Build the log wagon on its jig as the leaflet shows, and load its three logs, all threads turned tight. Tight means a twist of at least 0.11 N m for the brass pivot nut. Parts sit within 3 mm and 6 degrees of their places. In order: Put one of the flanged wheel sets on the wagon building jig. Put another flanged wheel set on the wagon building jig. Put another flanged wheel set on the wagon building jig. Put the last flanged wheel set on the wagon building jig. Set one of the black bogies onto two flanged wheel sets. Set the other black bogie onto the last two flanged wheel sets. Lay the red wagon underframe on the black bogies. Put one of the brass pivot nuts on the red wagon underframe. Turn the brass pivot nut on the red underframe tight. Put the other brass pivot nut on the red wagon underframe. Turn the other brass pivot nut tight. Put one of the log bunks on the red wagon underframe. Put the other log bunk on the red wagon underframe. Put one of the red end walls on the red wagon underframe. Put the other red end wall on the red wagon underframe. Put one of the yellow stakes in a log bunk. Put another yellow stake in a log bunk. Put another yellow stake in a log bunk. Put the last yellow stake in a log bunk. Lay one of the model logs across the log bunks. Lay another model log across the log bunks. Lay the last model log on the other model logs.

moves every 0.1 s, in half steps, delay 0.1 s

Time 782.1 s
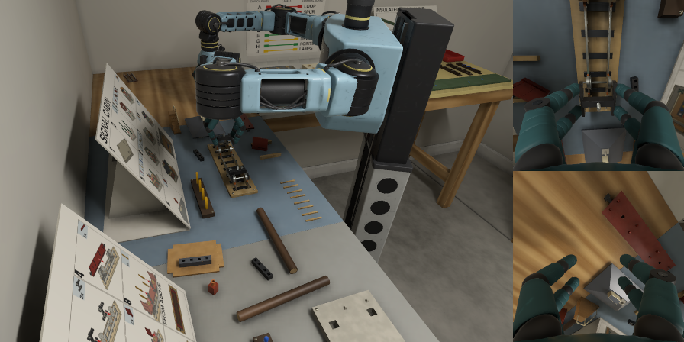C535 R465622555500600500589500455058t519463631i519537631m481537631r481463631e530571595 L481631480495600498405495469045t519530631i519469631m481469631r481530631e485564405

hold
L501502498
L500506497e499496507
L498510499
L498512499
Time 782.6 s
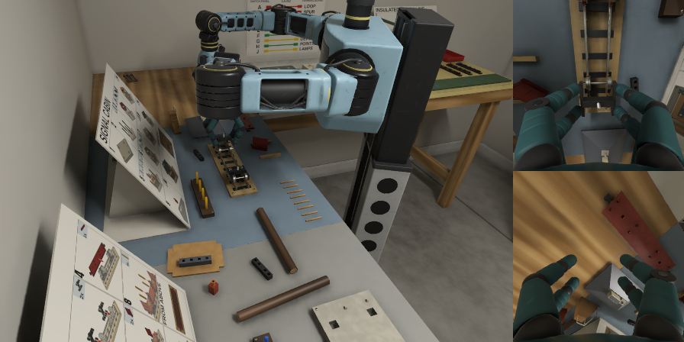C535 R465622555500600500589500455058t519463631i519537631m481537631r481463631e530571595 L481632479495600498405495469045t519530631i519469631m481469631r481530631e485564405

L500514497
L500514497
L500514497500500500500
L501512498
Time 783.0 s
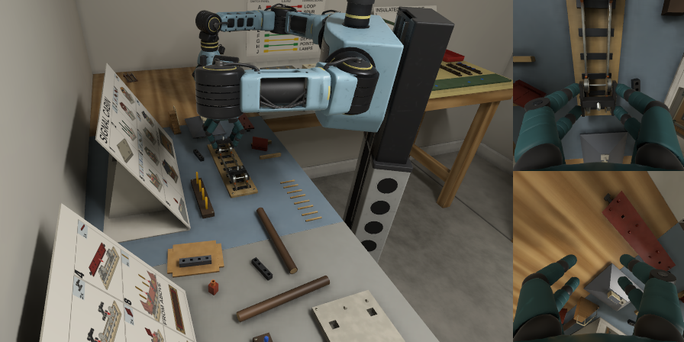C535 R465622555500600500589500455058t519463631i519537631m481537631r481463631e530571595 L480634479495600498405495469045t519530631i519469631m481469631r481530631e485564405

L501512498
L503510500
L501508498
L501508498
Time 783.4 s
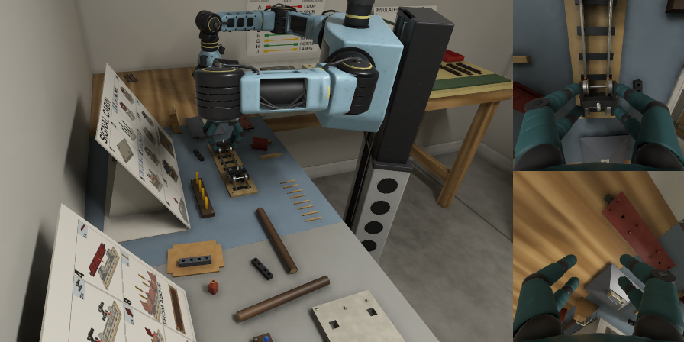C535 R465622555500600500589500455058t519463631i519537631m481537631r481463631e530571595 L480636480495600498405495469045t519530631i519469631m481469631r481530631e485565406

L500508497
L501498498
L500498497
L500498497
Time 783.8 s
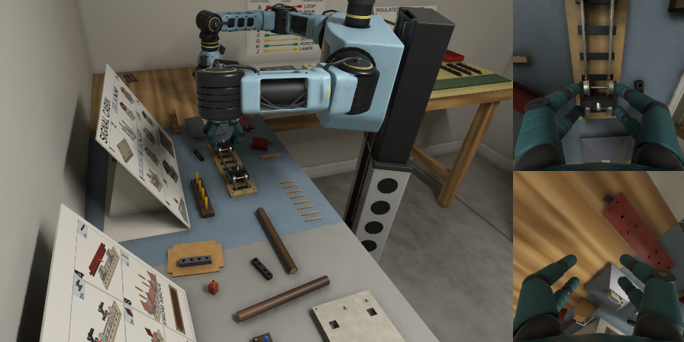C535 R465622555500600500589500455058t519463631i519537631m481537631r481463631e530571595 L481637480496600498405495469045t519530631i519469631m481469631r481530631e485565406

hold
hold
hold
L500498497500500500500
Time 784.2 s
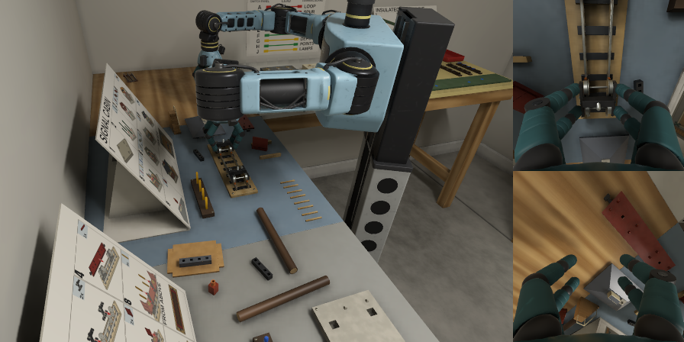C535 R465622555500600500589500455058t519463631i519537631m481537631r481463631e530571595 L480636480496600498405495469045t519530631i519469631m481469631r481530631e485565406

hold
hold
hold
hold
L503502497
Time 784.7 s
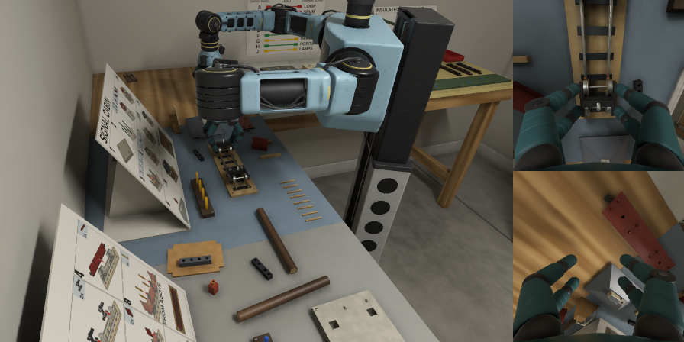C535 R465622555500600500589500455058t519463631i519537631m481537631r481463631e530571595 L480636480496600498405495469045t519530631i519469631m481469631r481530631e485565406

hold
L503504497
L501506498
hold
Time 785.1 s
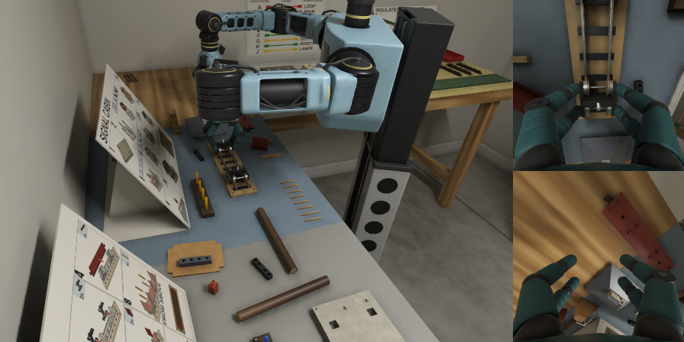C535 R465622555500600500589500455058t519463631i519537631m481537631r481463631e530571595 L481637480496600498405495469045t519530631i519469631m481469631r481530631e485565406

hold
L500498497
hold
hold
hold
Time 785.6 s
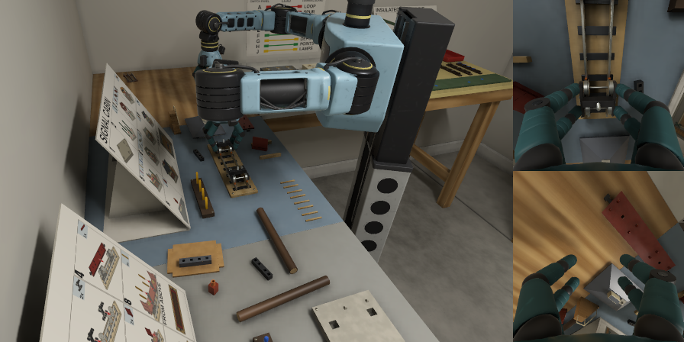C535 R465622555500600500589500455058t519463631i519537631m481537631r481463631e530571595 L480636480496600498405495469045t519530631i519469631m481469631r481530631e485565406

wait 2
Rt500499500i500501500r500499500
Rt500493501i500507501m500507501r500493501
Rt500483502i500517502m500517502r500483502
Rt500476501i500523501m500523501r500478501
Ri500523499m500523499r500478500
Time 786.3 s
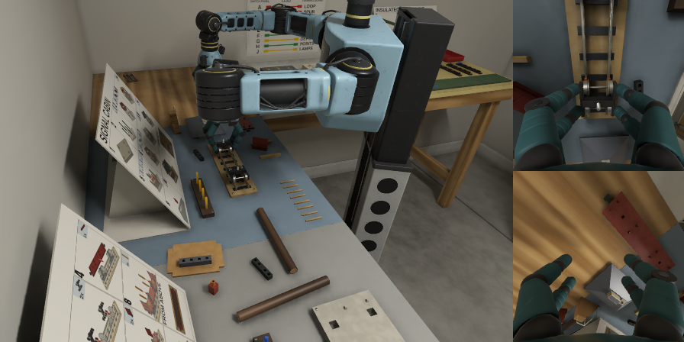C535 R465622555500600500589500455079t519452633i519547633m481547633r481453633e530571595 L480636480496600498405495469045t519530631i519469631m481469631r481530631e485565406

Rt500487498r500484498
hold
hold
hold
Lt500494499i500510498m500510498r500490498
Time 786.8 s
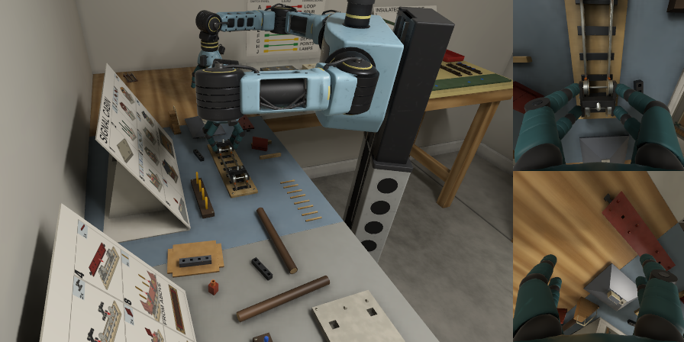C535 R465622555500600500589500455112t519434631i519566631m481566632r481434631e530571595 L480636480496600498405495469046t519530631i519468631m481468631r481530631e485565406

Lt500499500i500502500m500502500r500498500
Lt500502500i500498500m500498500r500502500
Lt500504500i500497500m500497500r500504500
Lt500506500i500495500m500495500r500506500
Lt500506500i500495500m500495500r500506500
Lt500504500i500497500r500504500
Li500499500m500499500
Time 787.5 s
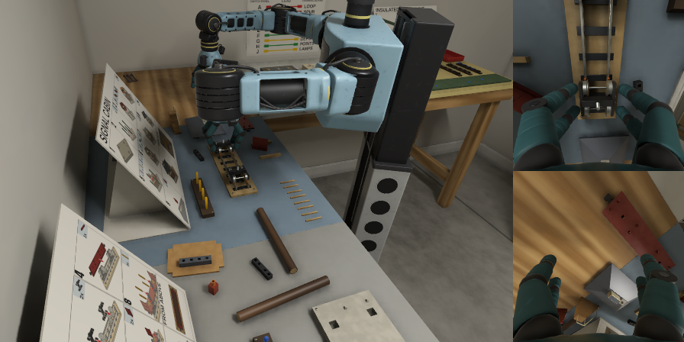C535 R465622555500600500589500455112t519434631i519566631m481566632r481434631e530571595 L480637479496600498405495469056t519536631i519463631m481464631r481535631e485565406

R511500496500498500500t500510500i500491500m500491500r500510500
R529506494500490500500t500512500i500488500m500488500r500512500
R556516487500472500500t500511500r500512500 L501492498
R586532480502442501500t500511500i500490499m500490499r500511500 L501482498
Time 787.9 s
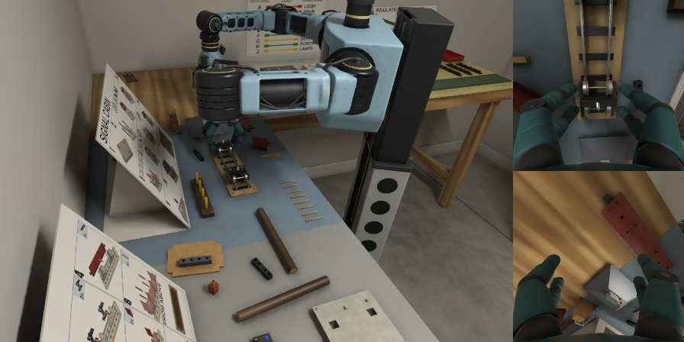C535 R466622555500600500590500456101t519442631i519559632m481559632r481441631e531571596 L480637479496600498405495469059t519537631i519462631m481462631r481537631e485565406

R607548474502416501500t500511498i500490499m500490499r500511500 L504470490
R613566473502398501500t500511494i500490498m500490498r500511496 L505460467
R599576477501402498500t500511488i500489491m500489491r500511490 L505456436
R570574484501422498500t500506491m500491490r500506493 L505458393501500498500
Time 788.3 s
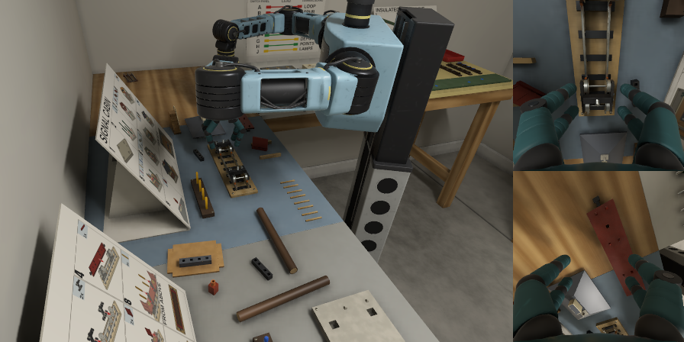C535 R481629551499600501600501493075t519456629i519547631m481547631r481454631e540573601 L480633478496600498405495469059t519537631i519462631m481462631r481537631e486564404

R542560488501450498500t500504493i500494491m500494491r500505491 L506464362
R519538493500474500500t500501500i500498500m500498500r500502500 L507472339501500496500
Rt500504499i500494500m500494501r500507499 L509478331
Rt500501500i500499500m500499500r500501500 L512482328498500496500
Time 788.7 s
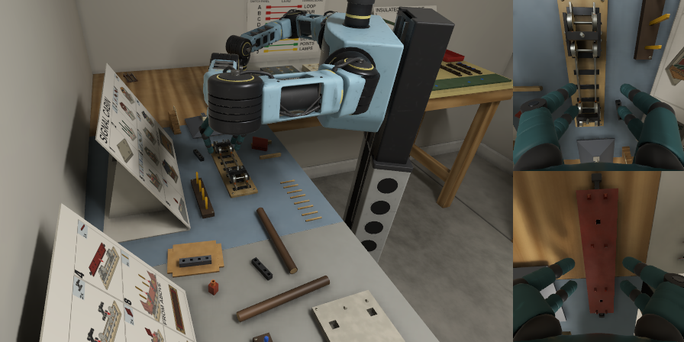C535 R490640549499600501596501528059t519463620i519538622m481538622r481462622e545576602 L481627459496600499405496469059t519537631i519462631m481462631r481537631e494562384

Rt500503499i500495498m500495498r500504499 L512484328498500496500
Rt500504498i500492497m500493496r500507497 L512488328498500496500
Rt500505498i500491497m500491497r500509497 L512490328
Ri500494498m500494498r500506498 L510490326500500497500
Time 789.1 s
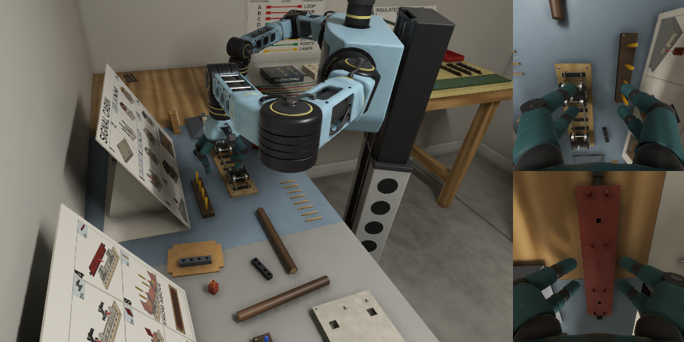C535 R490640549499600501596501529048t519468619i519532622m481532621r481468621e545576602 L482624428498600500405498469059t519537631i519462631m481462631r481537631e523565359

Rt500495501i500506498m500506498r500494498 L511492332500500497500
Rm500508499 L511492340e629522476
L510494360498500496500e601522487
L507496387
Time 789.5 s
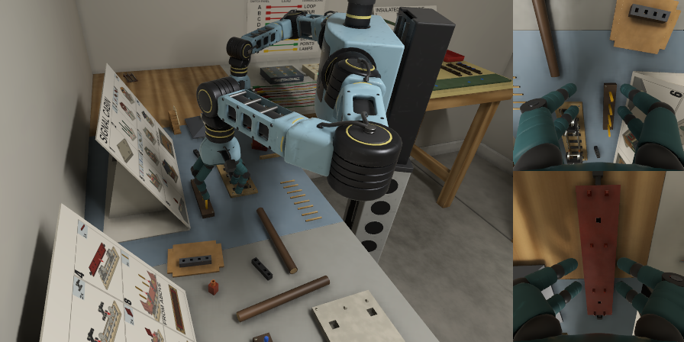C535 R490640549499600501596501529051t519465619i519533620m481533619r481467619e545576602 L483622405499600501405499469059t519537631i519462631m481462631r481537631e542567354

L506498420
hold
R503500500
L502500494
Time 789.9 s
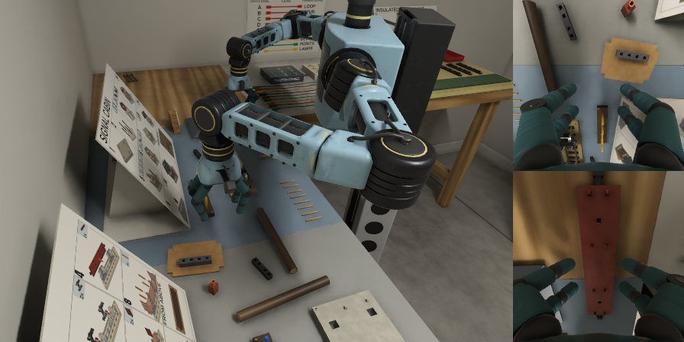C535 R490640549499600501596501529056t519464619i519536619m481536619r481464619e545576602 L484622389500600501405501469059t519537631i519462631m481462631r481537631e551570353

hold
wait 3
L502498501
R502500504
hold
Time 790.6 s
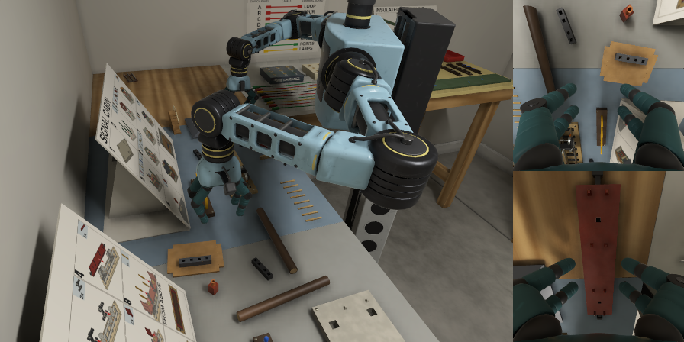C535 R490640549499600501596501529056t519464619i519536619m481536619r481464619e545576602 L484622389500600500405500469059t519537631i519462631m481462631r481537631e552570353

L502498501
hold
hold
R504510495498498499500 L502498501
R506520490
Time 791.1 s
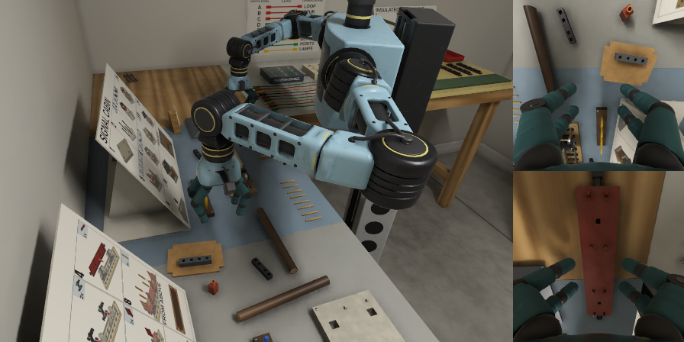C535 R490640549499600501596501529056t519464619i519536619m481536619r481464619e545576602 L484622389500600500405500469059t519537631i519462631m481462631r481537631e552570353

R506530490
R505532491
R504524495
hold
